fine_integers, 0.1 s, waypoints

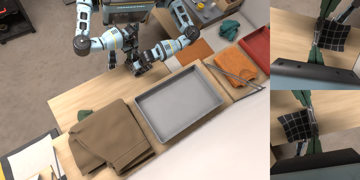R 340 -25 883, 19 -1 -98, 37 -93 8, 2. L 446 16 885, -17 -16 -97, -37 92 -9, 2. Base. Camera 994 -219 1988, -33 16 -93, 18 98 10
33967,-2471,88288,30199,5933,2817,232,44601,1570,88454,5453,-28881,1897,232,0,0,0

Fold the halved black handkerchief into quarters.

32546,843,88288,30560,5944,2783,483,43180,4884,89454,5433,-28878,1969,204,-18,-33,2
